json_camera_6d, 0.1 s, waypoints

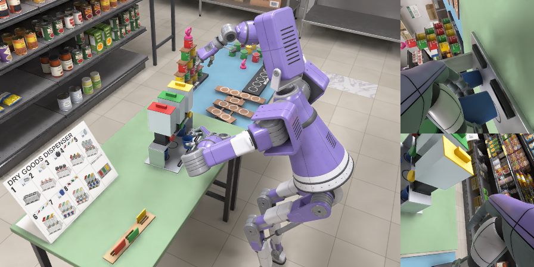R 13 -345 1912, -20 50 84, -88 28 -38, 38, tips 15 10 125, 15 83 126, 6 44 74, -10 40 66. L -56 31 1827, -92 23 33, -12 63 -77, 45, tips 15 -14 124, 24 -73 125, 7 -75 125, -10 -42 56. Base. Camera 1248, 3 -78 -63
{"right": {"position": [0.013, -0.345, 1.912], "rotation": [0.421, 0.821, -0.386, -0.884, 0.276, -0.377], "gripper": 0.038, "thumb": [0.015, 0.010, 0.125], "index": [0.015, 0.083, 0.126], "middle": [0.006, 0.044, 0.074], "ring": [-0.010, 0.040, 0.066]}, "left": {"position": [-0.056, 0.031, 1.827], "rotation": [0.383, 0.745, 0.547, -0.120, 0.627, -0.770], "gripper": 0.045, "thumb": [0.015, -0.014, 0.124], "index": [0.024, -0.073, 0.125], "middle": [0.007, -0.075, 0.125], "ring": [-0.010, -0.042, 0.056]}, "base": [0.000, 0.000, 0.000]}

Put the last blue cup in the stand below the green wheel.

{"right": {"position": [0.013, -0.345, 1.912], "rotation": [0.428, 0.817, -0.387, -0.881, 0.281, -0.381], "gripper": 0.039, "thumb": [0.015, 0.010, 0.125], "index": [0.015, 0.083, 0.126], "middle": [0.006, 0.044, 0.074], "ring": [-0.010, 0.040, 0.065]}, "left": {"position": [-0.069, 0.027, 1.834], "rotation": [0.380, 0.738, 0.557, -0.109, 0.634, -0.766], "gripper": 0.030, "thumb": [0.016, -0.029, 0.122], "index": [0.023, -0.064, 0.123], "middle": [0.006, -0.066, 0.123], "ring": [-0.010, -0.042, 0.056]}, "base": [-0.001, 0.000, 0.000]}
